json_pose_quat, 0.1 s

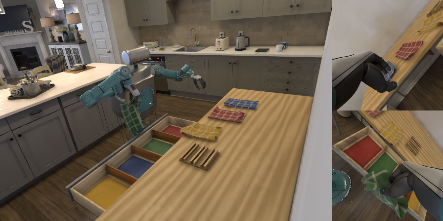R 310 -293 1074, -42 0 -91, 91 0 -42, 1, tips 15 33 125, 19 50 125, 5 49 126. L 525 302 993, 39 0 -92, -90 20 -38, 36, tips 15 -22 124, 21 -72 125, 4 -72 125. Base. Camera 1324 -1215 1616, -56 71 -43, 81 58 -11
{"right": {"position": [0.310, -0.293, 1.074], "rotation": [0.151, -0.689, -0.692, 0.153], "gripper": 0.001, "thumb": [0.015, 0.033, 0.125], "index": [0.019, 0.050, 0.125], "middle": [0.005, 0.049, 0.126]}, "left": {"position": [0.525, 0.302, 0.993], "rotation": [0.155, -0.620, 0.759, -0.125], "gripper": 0.036, "thumb": [0.015, -0.022, 0.124], "index": [0.021, -0.072, 0.125], "middle": [0.004, -0.072, 0.125]}, "base": [0.000, 0.000, 0.000]}

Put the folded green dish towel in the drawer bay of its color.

{"right": {"position": [0.309, -0.293, 1.058], "rotation": [0.157, -0.688, -0.691, 0.158], "gripper": 0.000, "thumb": [0.017, 0.057, 0.117], "index": [0.020, 0.036, 0.119], "middle": [0.005, 0.040, 0.121]}, "left": {"thumb": [0.015, -0.021, 0.124], "index": [0.022, -0.072, 0.125]}}
